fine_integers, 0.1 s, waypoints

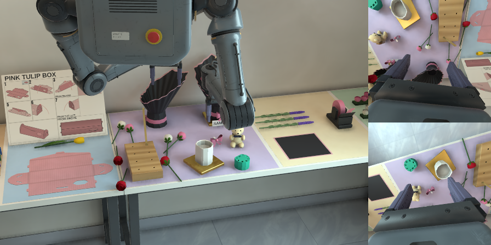R 265 -281 222, 0 0 -100, -19 98 0, 88. L 387 -64 312, 0 0 -100, 0 100 0, 94. Base. Camera -1530 -168 1227, 87 1 -50, 2 -100 1
26454,-28096,22171,2924,-31264,-9,8800,38673,-6435,31201,0,-31416,0,9400,0,0,0

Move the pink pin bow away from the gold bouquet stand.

26379,-25901,20476,9622,-29889,13,8800,38684,-6430,31203,-5,-31419,2,9400,27,49,6
